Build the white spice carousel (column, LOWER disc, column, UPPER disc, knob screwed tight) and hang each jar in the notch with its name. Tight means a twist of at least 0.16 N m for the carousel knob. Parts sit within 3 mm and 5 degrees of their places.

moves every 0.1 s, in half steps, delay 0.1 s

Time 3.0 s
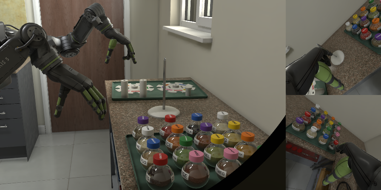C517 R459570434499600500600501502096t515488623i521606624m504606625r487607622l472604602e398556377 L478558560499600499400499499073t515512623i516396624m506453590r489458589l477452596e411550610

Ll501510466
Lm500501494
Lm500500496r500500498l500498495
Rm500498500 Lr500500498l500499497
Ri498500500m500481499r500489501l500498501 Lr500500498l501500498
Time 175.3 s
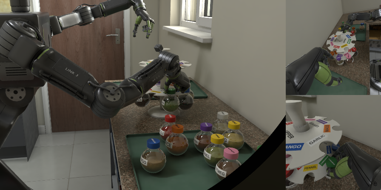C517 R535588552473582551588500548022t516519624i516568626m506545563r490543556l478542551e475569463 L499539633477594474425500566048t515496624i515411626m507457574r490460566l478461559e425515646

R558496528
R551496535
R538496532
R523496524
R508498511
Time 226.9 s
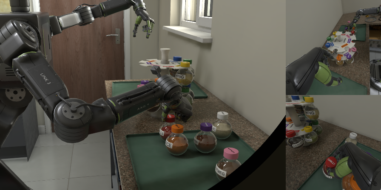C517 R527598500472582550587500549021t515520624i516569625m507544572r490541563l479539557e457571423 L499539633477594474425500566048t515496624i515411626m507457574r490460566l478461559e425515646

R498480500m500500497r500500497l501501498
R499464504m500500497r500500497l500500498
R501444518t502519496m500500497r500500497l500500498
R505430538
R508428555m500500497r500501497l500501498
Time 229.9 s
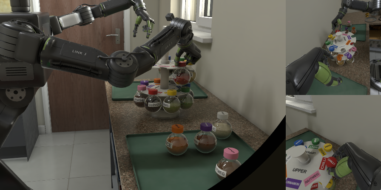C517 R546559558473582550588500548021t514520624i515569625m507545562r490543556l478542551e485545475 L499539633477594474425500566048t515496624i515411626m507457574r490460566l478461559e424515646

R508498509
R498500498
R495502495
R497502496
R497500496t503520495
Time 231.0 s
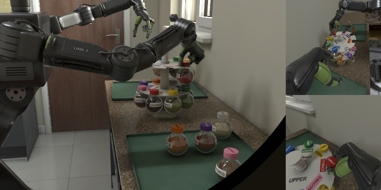C517 R547560561473582551588500547021t516521624i515569625m507545562r490543556l478542551e484545476 L499539633477594474425500566048t515496624i515411626m507457574r490460566l478461559e424515646

hold
Rt500510498i501490498
Rt501500500i500499500
R497496496t500498500i500502500
Rt500496500i500504500
Rt500491500i501511500m500499503r500499502l500499501
Rt500480500i501523500m500499506r500497503l501497503
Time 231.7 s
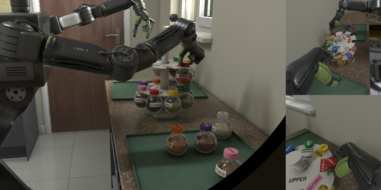C517 R547560561473582551588499547030t516515624i515575625m507545563r490543556l478541551e484545476 L499539633477594474425500566048t515496624i515411626m507457574r490460566l478461559e424515646

Rt499481500i500522500r500498506l501498505
Rm500500506r500499504
Rm500500506l500500502
Rt500499500r500500502l500500502
R502492489m500500503r500500502
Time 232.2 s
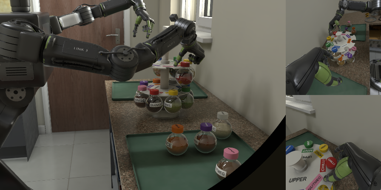C517 R548560560473582551588499547059t515496624i515597625m507544573r490540562l478539556e484545476 L499539633477594474425500566048t515496624i515411626m507457574r490460566l478461559e424515646

R512482477r500500502
R520480456500502500500r500500502l501500502
R521488427500506500500r500500502
R517502405500512500500r500500502
R510516397500516500500l500500501e493524420
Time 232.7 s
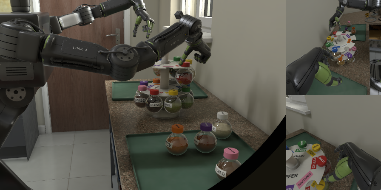C517 R553558543477582552591499541059t515496625i515597625m507544574r490540565l479539559e485545468 L499539633477594474425500566048t515496624i515411626m507457574r490460566l478461559e424515646

R505524395500516502500
R505526395500516502500
R506526397502516500500
R506526397502516500500
R504528398500516500500
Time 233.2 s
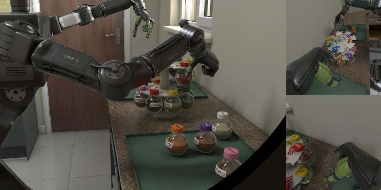C517 R555565518484582555596499528059t515496625i515597625m507544574r490540566l479539560e479553446 L499539633477594474425500566048t515496624i515411626m507457574r490460566l478461559e424515646

R503526396500516500500
R505526395500514500500
R505526395500514500500
R505528395500516502500
R506526397500516502500e469502453
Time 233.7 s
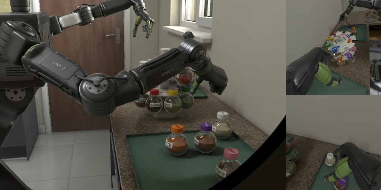C517 R558573489493582557599500513059t515496625i515597625m507544574r490540566l479539560e471557430 L499538633477594474425500566048t515496624i515411626m507457574r490460566l478461559e424515646

R506526397500516500500
R504526398500516500500
R504526398500516500500
R506526397500516500500
R506528397500518500500
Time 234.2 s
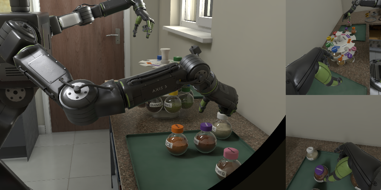C517 R560580461502582557600500498059t515496625i515597625m507544574r490540566l479539560e462558419 L499538633477594474425500566048t515496624i515411626m507457574r490460566l478461559e425515646

R504528398500518500500
R504526400500516500500
R505524404500514500500
R502524424500512500500
R500526453498508500500
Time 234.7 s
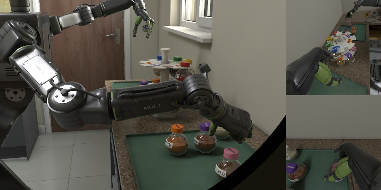C517 R562588435510582557599500483059t515496625i515597625m507544574r490540566l479539560e458558414 L499538633477594474425500566048t515496624i515411626m507457574r490460566l478461559e425515646

R500520478498504500500
hold
hold
hold
hold
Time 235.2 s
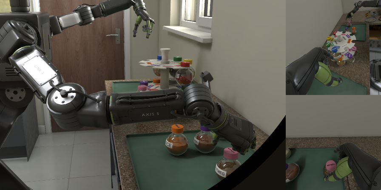C517 R562591433510582556598500482059t515496625i515597625m507544574r490540566l479539560e458558415 L499538633477594474425500566048t515496624i515411626m507457574r490460566l478461559e425515646

hold
hold
R498498502
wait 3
R496512503t500511500i500489500
R494526503
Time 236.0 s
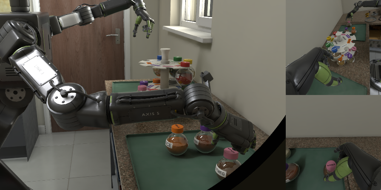C517 R563591433511582556598500482058t515497625i515597626m507544574r490540566l479539560e458559415 L499538633477594474425500566048t515496624i515411626m507457574r490460566l478461559e425515646

R494532501t500510500i500490500
R496528501t500510500i500489500
R496516503t500510500i500489500
R496504501t500509500i500489500
Rt500509500i500487500
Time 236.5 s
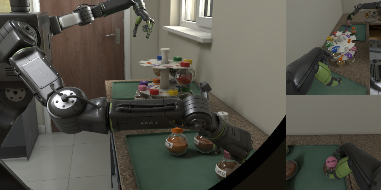C517 R562598433510582556598500482030t515515625i515577626m507544574r490540566l479539560e457561416 L499538633477594474425500566048t515496624i515411626m507457574r490460566l478461559e425515646

Rt500509500i500488500
Rt500510500i500496500
Rt501505499i502492498m500500499l500500499
Rt502512497i503484495m500500497r500500497l501500497
R498498500t502518495i504477493
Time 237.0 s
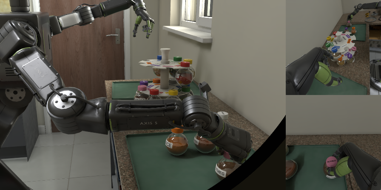C517 R562598433511582556598500482022t515520625i515570626m507544574r490540566l478539559e457561416 L499538633477594474425500566048t515496624i515411626m507457574r490460566l478461559e425515646

R498494500t501520495i502480494m500500497r500500497l501501497
R498478500500498500500t501522495i502479494m500500497r500500497l501500497
R498458500500494500500m500500497l500500498e508480497
R497434507500490498500m500500497r500500497l500500498e511470492
R493418520500486500500
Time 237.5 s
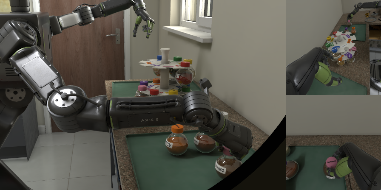C517 R562592434509582556599500485021t515520625i515568626m507544568r490540561l479539555e458558415 L499538633477594474425500566048t515496624i515411626m507457574r490460566l478461559e425515646

R487416539500484500500m500500497r500501497l500501498
R483426562500482500500
R478446579502482500500m500500497r500501498l500501498
R474464590502484500500
R471474595500484500500
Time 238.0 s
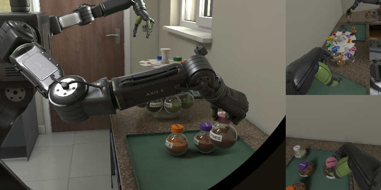C517 R557574452499582557600500502021t515520625i515568626m507544564r490541557l478541551e460554414 L499538633477594474425500566048t515496624i515411626m507457574r490460566l478461559e425515646

R471478595500484500500m500501499r499501499l500501499
R471480595502486500500
R473480594502486500500
R473478594500484500500e520500523
R473478594500486500500
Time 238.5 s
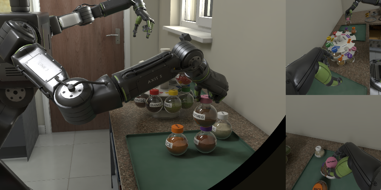C517 R549569478491582556599500516022t515520625i515568626m507545563r490542556l478542551e464556419 L499539633477594474425500566048t515496624i515411626m507457574r490460566l478461559e425515646

R471480595500486500500
R471480595502484500500
R471480595502484500500
R471480595500486500500
R472478593500486500500
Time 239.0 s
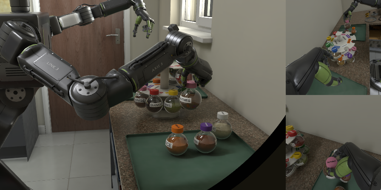C517 R541564505483582555596500530022t515520625i515568626m507545563r490542556l478542551e471557429 L499539633477594474425500566048t515496624i515411626m507457574r490460566l478461559e425515646

R472478593500486500500
R473480594500486498500
R473482594502486498500
R474484590502486500500e527488558
R476486582500486500500
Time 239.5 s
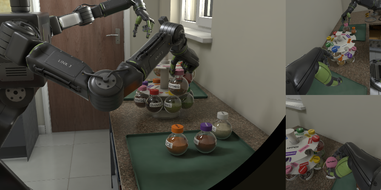C517 R535560528477582552591500541022t515520625i515568626m507545563r490542556l478542551e478555444 L499539633477594474425500566048t515496624i515411626m507457574r490460566l478461559e425515646

R483490562500490500500
R489496541500494500500
R495496517
hold
hold
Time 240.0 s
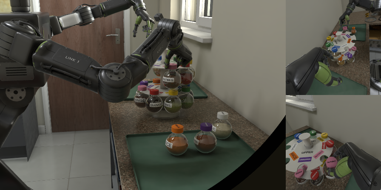C517 R532559541473582550588500547022t515520625i515568626m507545563r490542556l478542551e481554452 L499539633477594474425500566048t515496624i515411626m507457574r490460566l478461559e424515646

hold
hold
hold
hold
R499498496
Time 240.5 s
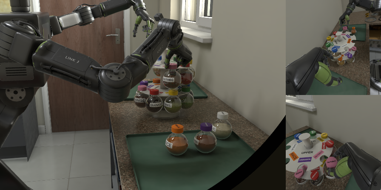C517 R532559541473582550588500547022t515520625i515568626m507545563r490542556l478542551e481554452 L499539633477594474425500566048t515496624i515411626m507457574r490460566l478461559e424515646

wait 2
R497498496
hold
R495496505
R491496518
R489498530
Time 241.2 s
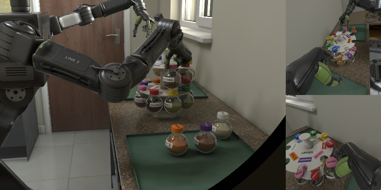C517 R531559543473582550588500547022t515520625i515568626m507545563r490542556l478542551e481554453 L499539633477594474425500566048t515496624i515411626m507457574r490460566l478461559e424515646

R492498532
R499498531
R509498525
R525496524
R547496522
